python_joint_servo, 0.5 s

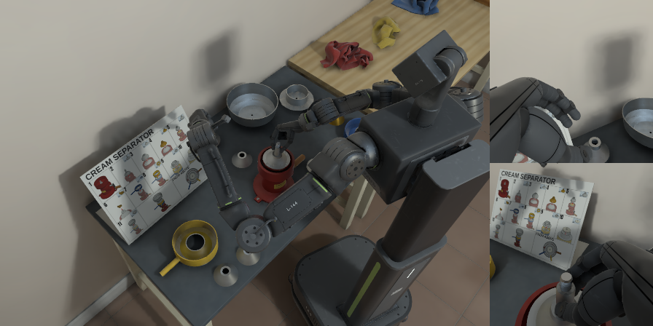R joints 57 0 -80 109 33 -64 86, 331 252 1005, -30 53 -79, 87 50 0, 13, tips 12 26 104, 20 51 105, 5 52 105, -9 36 47, -18 35 43. L joints -20 60 48 112 88 -66 25, 442 441 1117, 28 -53 -80, -95 -25 -17, 30, tips 12 -18 105, 20 -60 105, 5 -60 105, -8 -34 56, -18 -33 50. Torso joints 763. Base. Camera -425 751 2117, 54 -27 -80, -45 -90 0
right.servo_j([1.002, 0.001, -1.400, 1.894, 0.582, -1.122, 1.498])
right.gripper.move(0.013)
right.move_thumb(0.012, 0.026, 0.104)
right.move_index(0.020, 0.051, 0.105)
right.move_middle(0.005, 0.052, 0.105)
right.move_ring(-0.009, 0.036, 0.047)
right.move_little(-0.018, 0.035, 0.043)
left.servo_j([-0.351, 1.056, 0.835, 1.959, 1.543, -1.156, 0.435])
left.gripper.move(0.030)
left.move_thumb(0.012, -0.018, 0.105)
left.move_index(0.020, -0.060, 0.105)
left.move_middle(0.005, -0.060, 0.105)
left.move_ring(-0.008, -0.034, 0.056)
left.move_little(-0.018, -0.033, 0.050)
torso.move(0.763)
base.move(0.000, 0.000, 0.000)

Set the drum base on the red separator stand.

right.servo_j([0.984, 0.010, -1.423, 1.878, 0.559, -1.089, 1.498])
right.gripper.move(0.001)
right.move_thumb(0.016, 0.048, 0.096)
right.move_index(0.018, 0.041, 0.101)
right.move_middle(0.005, 0.042, 0.101)
left.servo_j([-0.352, 1.054, 0.834, 1.959, 1.541, -1.155, 0.434])
left.move_index(0.020, -0.061, 0.105)
left.move_ring(-0.008, -0.034, 0.055)
torso.move(0.764)
